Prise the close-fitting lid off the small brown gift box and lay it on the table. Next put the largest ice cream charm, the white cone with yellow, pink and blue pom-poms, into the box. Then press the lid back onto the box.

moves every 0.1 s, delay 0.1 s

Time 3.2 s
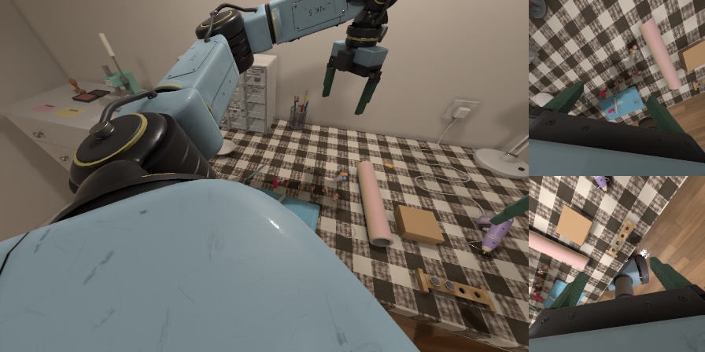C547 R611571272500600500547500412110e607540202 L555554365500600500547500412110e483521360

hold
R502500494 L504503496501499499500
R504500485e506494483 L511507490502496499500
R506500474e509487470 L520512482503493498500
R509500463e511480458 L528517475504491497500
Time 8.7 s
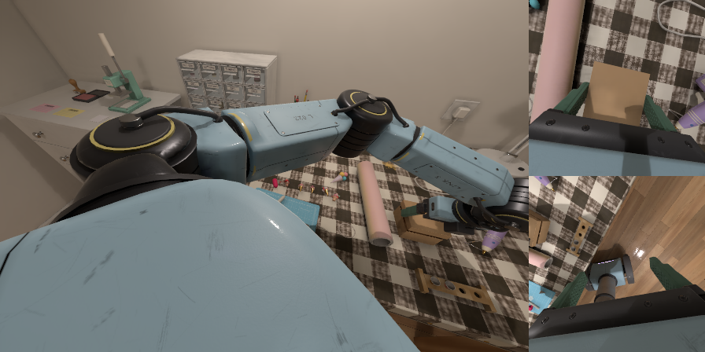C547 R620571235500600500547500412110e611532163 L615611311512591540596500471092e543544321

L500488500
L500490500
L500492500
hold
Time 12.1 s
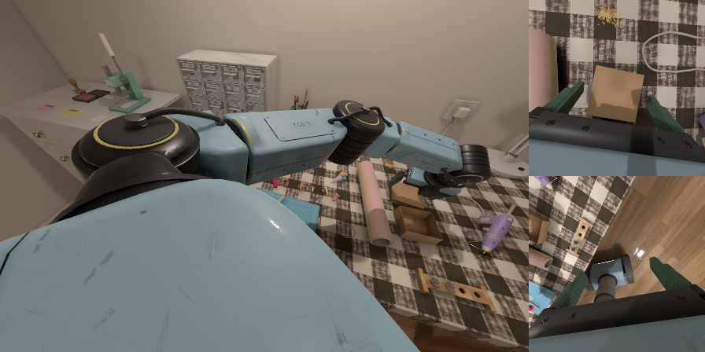C547 R620571235500600500547500412110e611532163 L625616340519591537588500453110e542548323

L466479515497512503500
L458490520496512503500
L455497521496512503500
L454501520496512503500
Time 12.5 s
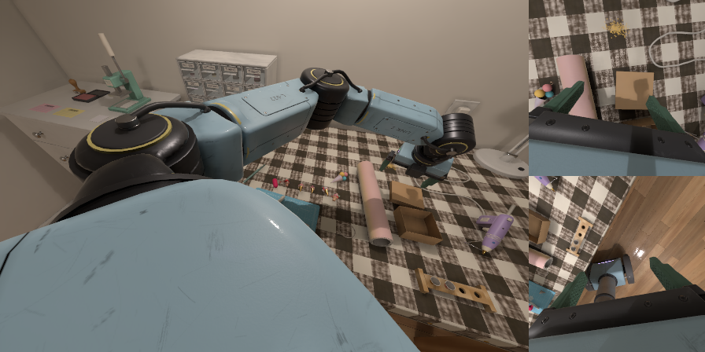C547 R620571235500600500547500412110e611532163 L612605346522593529579501438110e527540341

L454501520496512504500
L454501521496512504500
L455501521497512503500
L459504519497510503500
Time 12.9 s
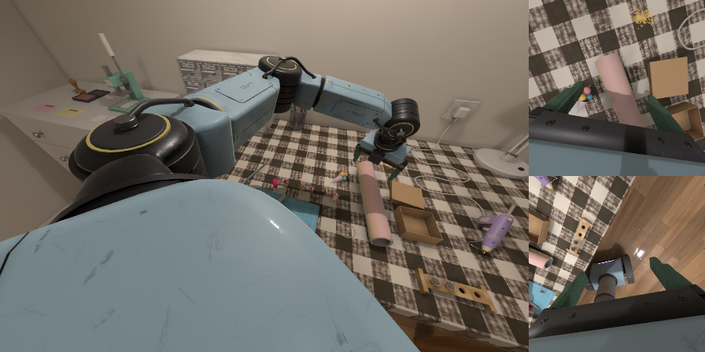C547 R620571235500600500547500412110e611532163 L594605354522595521567501426110e507538354

L465507516498507502500
L479511509499504501500
L491513504
L497509501
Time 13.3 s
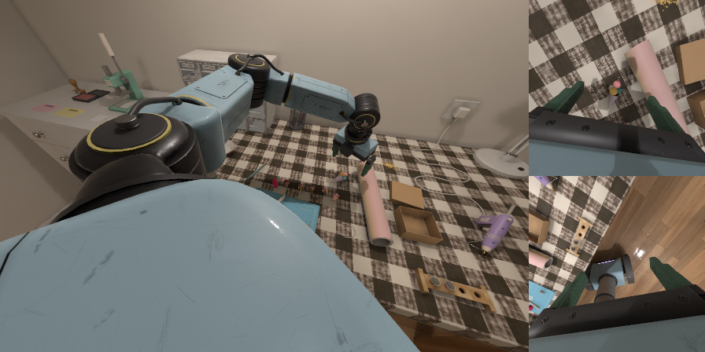C547 R620571235500600500547500412110e611532163 L577608362522596515556500417110e492539359

L499503501
hold
hold
hold
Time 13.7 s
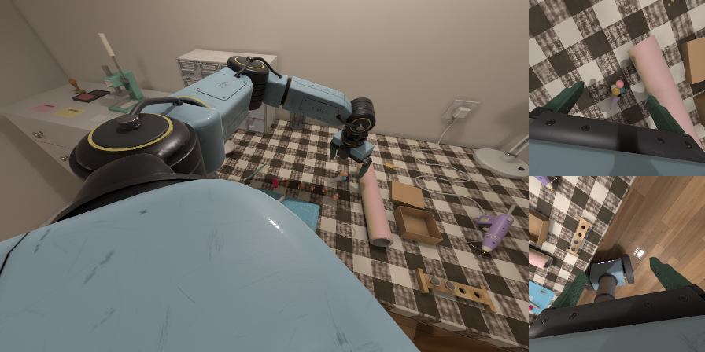C547 R620571235500600500547500412110e611532163 L576610362522596515556500417110e492540359

hold
L501505499500500500460
L502510498500499500460
L502513498500499501460
L501513499500499500470
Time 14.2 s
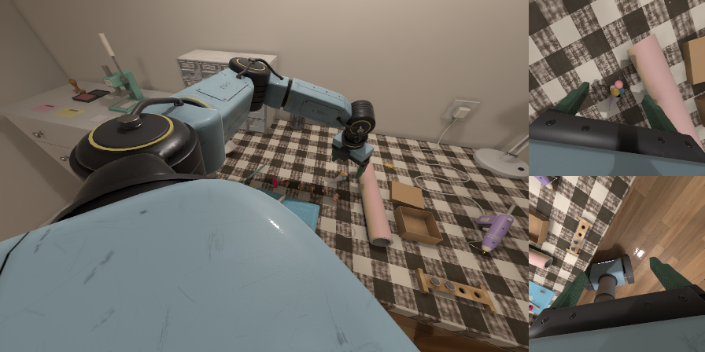C547 R620571235500600500547500412110e611532163 L577612362522596515557500418086e493541359

L501513499
L501513499
L501510500
L500507500
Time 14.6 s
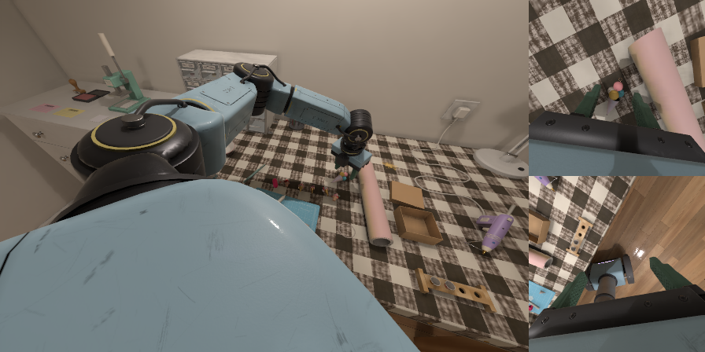C547 R620571235500600500547500412110e611532163 L577617362522596515558500418056e494543358

L499506500
L500506500
L500506500
L500506500
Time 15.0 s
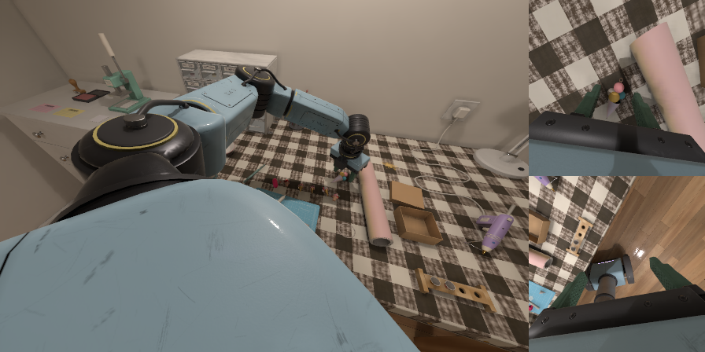C547 R620571235500600500547500412110e611532163 L577621362522596515558500418056e495545358

L500506500
L500505500
L500503500
hold
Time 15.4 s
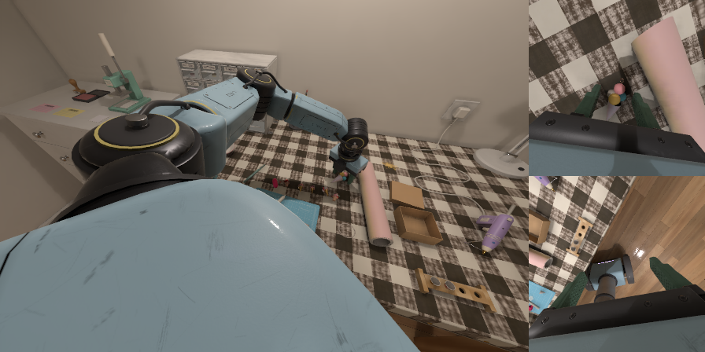C547 R620571235500600500547500412110e611532163 L577624362522596515558500418056e495546358

hold
L500500500500500500463
hold
hold
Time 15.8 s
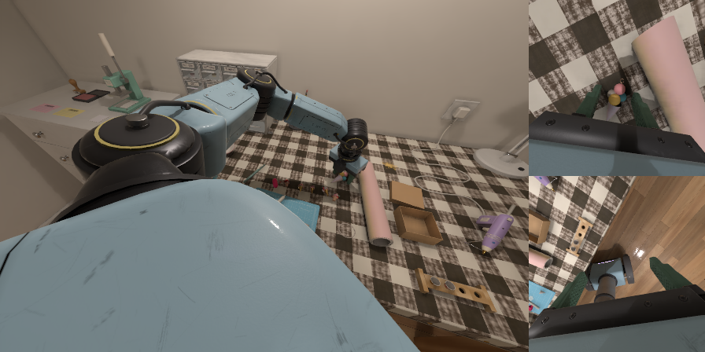C547 R620571235500600500547500412110e611532163 L577624362522596515558500418046e495546358

hold
hold
hold
L500498500
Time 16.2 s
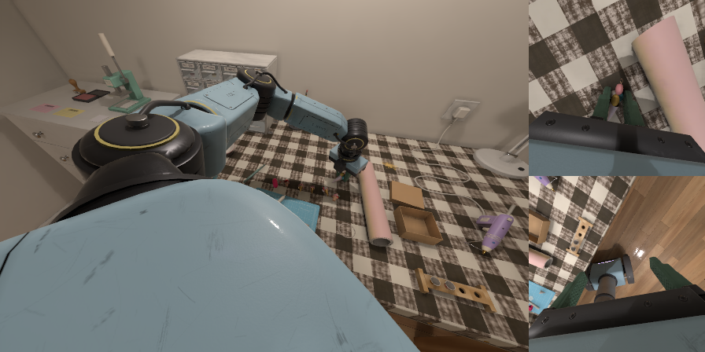C547 R620571235500600500547500412110e611532163 L577624362522596515558500418021e495546358

L500490500
L501480499
L502468498
L504460495500499501500
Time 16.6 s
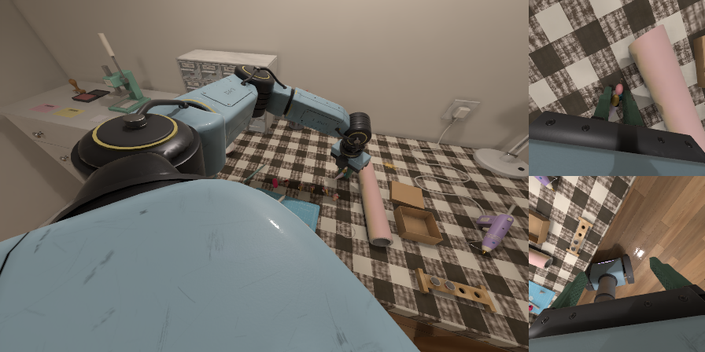C547 R620571235500600500547500412110e611532163 L578618361522596515558500418020e495544358

L513464485500498501500
L524474472e523486494
L530487465500499500500e533493489
L532495462500498500500e535498486
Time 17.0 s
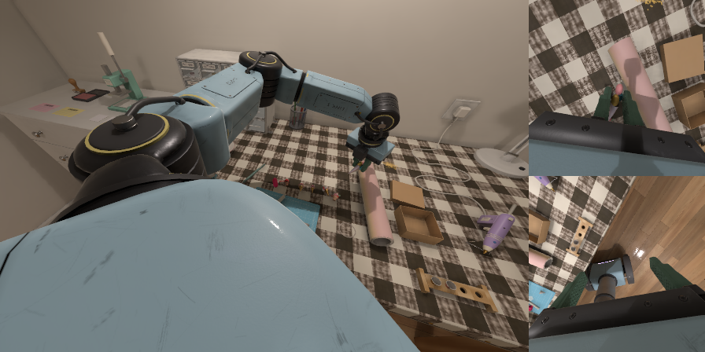C547 R620570235500600500547500412110e611532163 L583604355521597515559500419020e499537357

L532499461
L532502459500499500500
L534500459500498500500
L533500461
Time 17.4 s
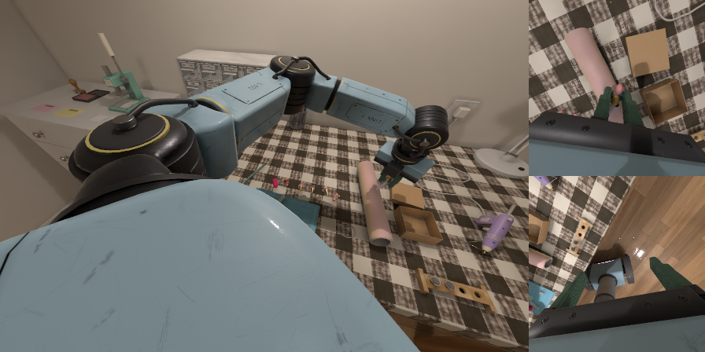C547 R620571235500600500547500412110e611532163 L599604335520597516561500421020e516538350

L532500461500499499500
L531502462500499499500
L527509467
L521516474500499500500
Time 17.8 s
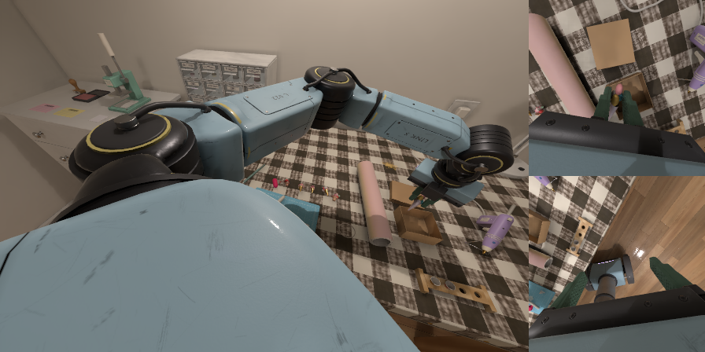C547 R620571235500600500547500412110e611532163 L613604318520597516563500422020e532539337

L512518485
L504516495
L500510500
L500503501
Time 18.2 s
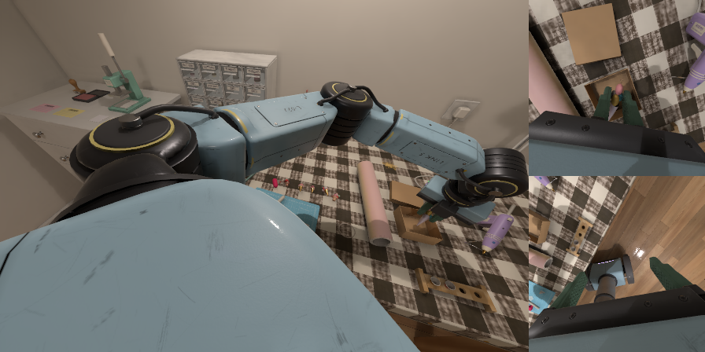C547 R620571235500600500547500412110e611532163 L617612312519597516563500423020e538543329

hold
hold
hold
L501505500
L502511500
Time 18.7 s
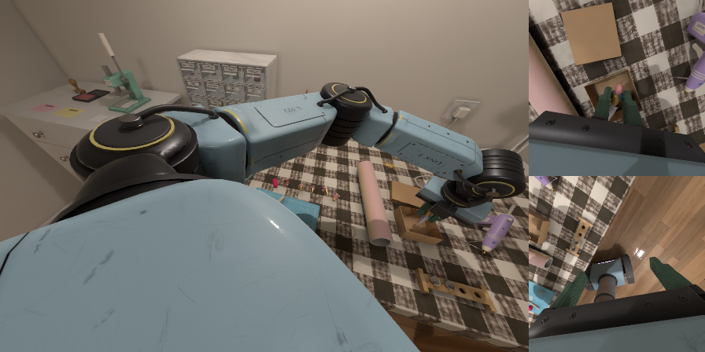C547 R620571235500600500547500412110e611532163 L618612313520597516563500422020e538544329

L501513500
L500512500
L499510500
L499510500
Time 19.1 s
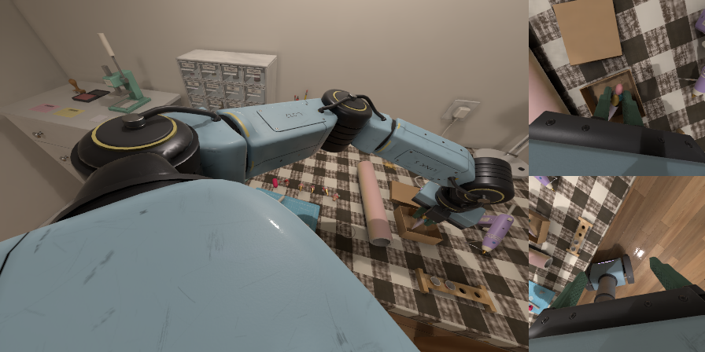C547 R620571235500600500547500412110e611532163 L618617313520597516563500423020e538546328

L499510500
L499510500
L499509500
L499508500
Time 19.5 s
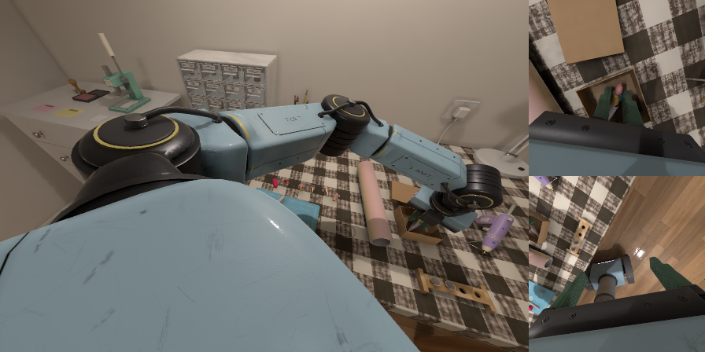C547 R620571235500600500547500412110e611532163 L617622313520597516563500423020e538549327

L500505500
L500502500
hold
hold
L500500500500500500518
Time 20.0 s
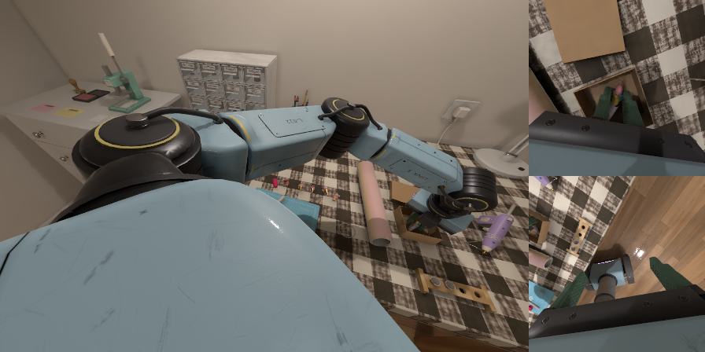C547 R620571235500600500547500412110e611532163 L617624313520597516563500423020e538550327

hold
L500500500
hold
L500499500
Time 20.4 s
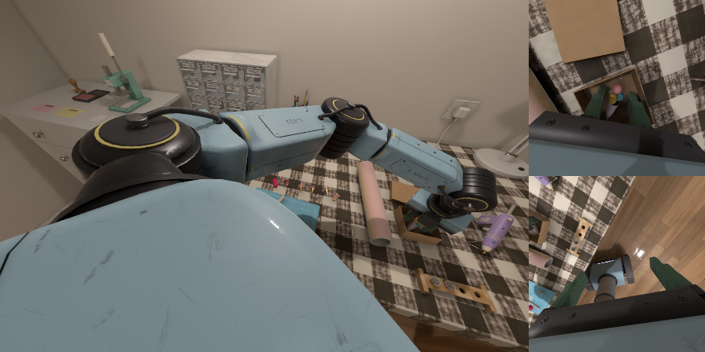C547 R620571235500600500547500412110e611532163 L617624313520597516563500423038e538550327

L500492500
L500483500
L500474501
L500470500
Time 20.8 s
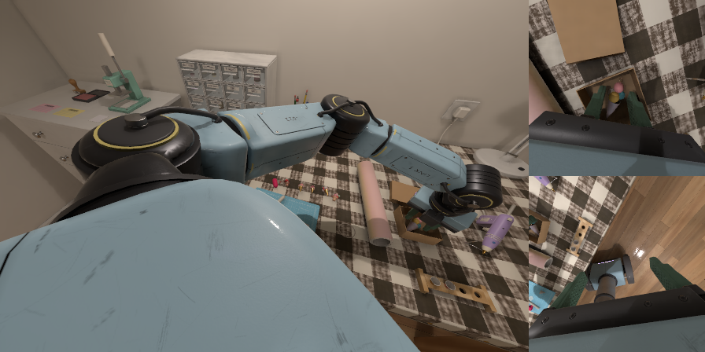C547 R620571235500600500547500412110e611532163 L617620313520597516563500423038e538548328

L500472500
L500478500
L500488500
hold
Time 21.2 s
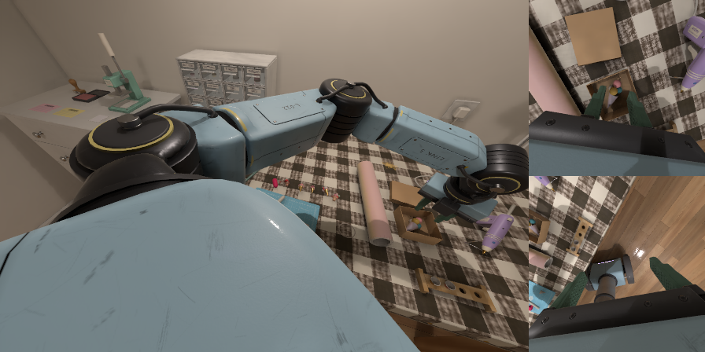C547 R620571235500600500547500412110e611532163 L617608313520597516563500422038e538542330

hold
L502500506501497499540
L504499513502494498540
L507498521503490497540
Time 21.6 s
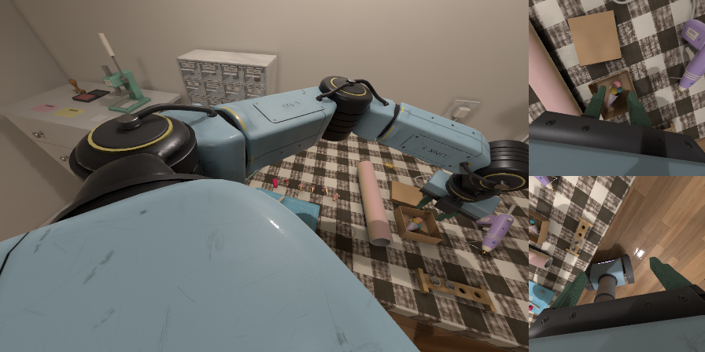C547 R620571235500600500547500412110e611532163 L617607314520596517564500424041e537541330

L508498527504487497540
L509498530505486496540
L509498532506485496500
L509499532505484496500
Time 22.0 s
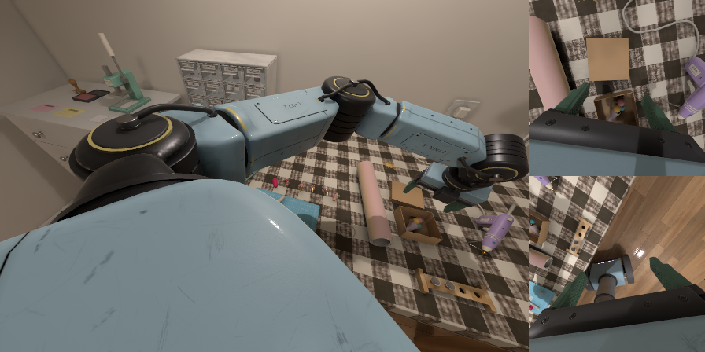C547 R620571235500600500547500412110e611532163 L621606325521594526577501436099e538541329

L509503530505485496500
L507513525504490497500
L505522518502495498500
L503522510
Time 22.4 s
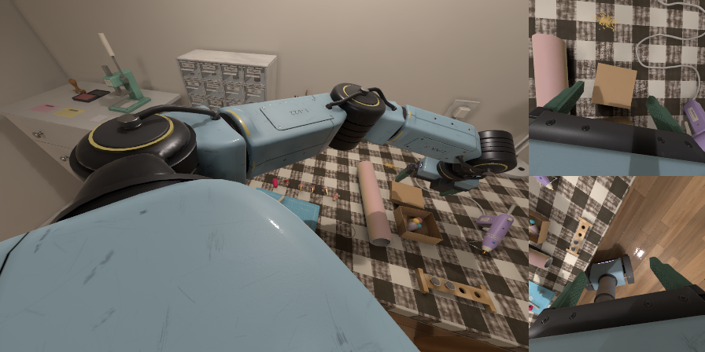C547 R620571235500600500547500412110e611532163 L625609338519591537589500454110e541544324

L501516503
L500509500
hold
hold
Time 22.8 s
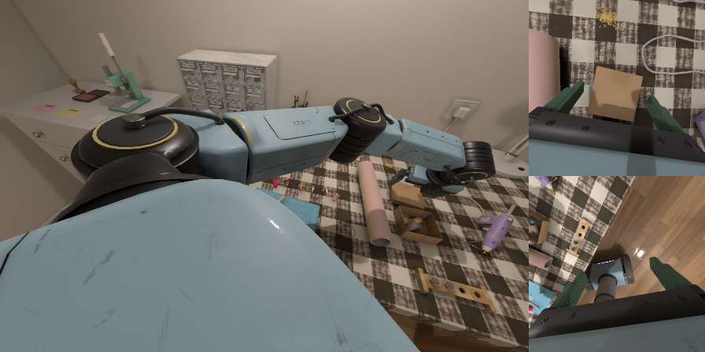C547 R620571235500600500547500412110e611532163 L625616340519591537590500456110e542548321

hold
L500506500
L500511500
L500512500
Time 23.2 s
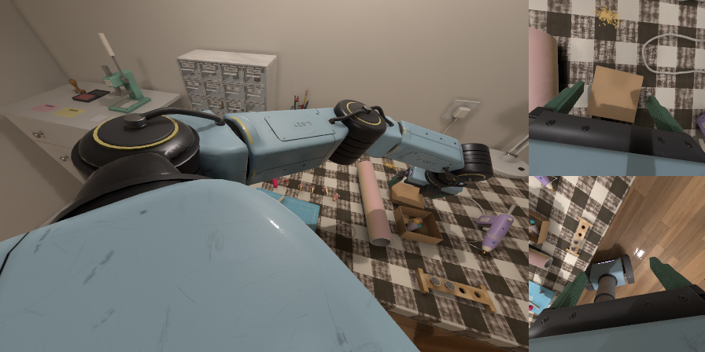C547 R620571235500600500547500412110e611532163 L625618340519591537590500455110e543549321

L501508501
L500507500
L500506499
L500506499
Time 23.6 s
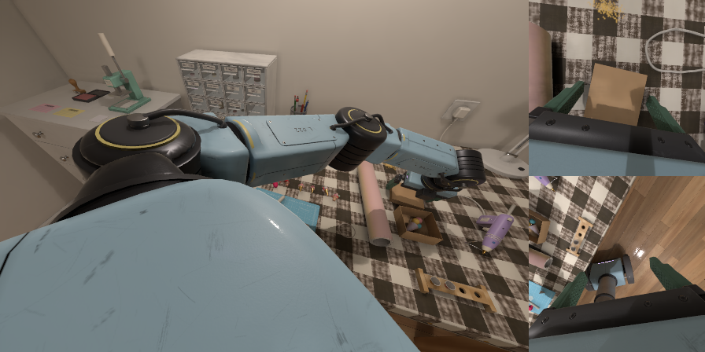C547 R620571235500600500547500412110e611532163 L625622340519591538590500456110e543551319

L500506500
hold
hold
L500500500
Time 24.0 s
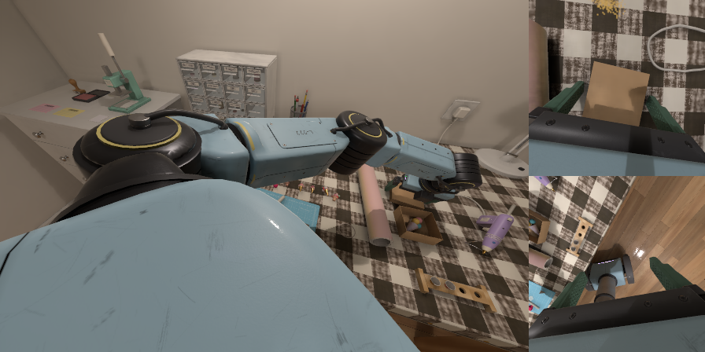C547 R620571235500600500547500412110e611532163 L625624340519591537589500455110e543552318

hold
L500500500500500500480
hold
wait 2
L500499500
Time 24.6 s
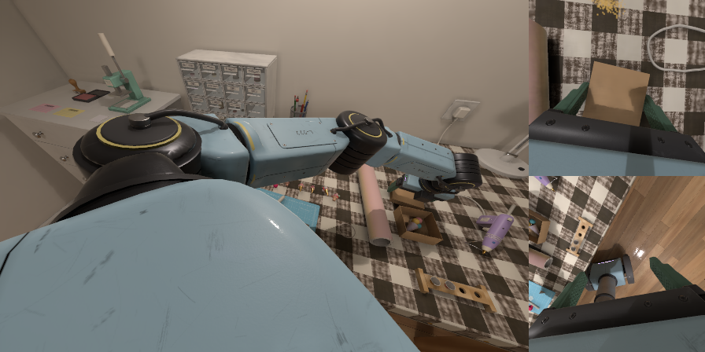C547 R620571235500600500547500412110e611532163 L625624340519591538589500455092e543552318

L500491500500499500497
L500480500500498500500
L500468500500497500500
L498461497500496500500
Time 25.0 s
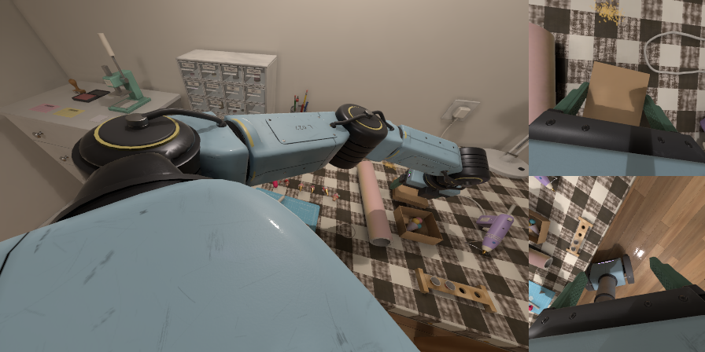C547 R620571235500600500547500412110e611532163 L625618340518591538590500457092e543550319

L494462485500495500500
L490471471500495500500
L486486461500495500500
L484501456500495501500
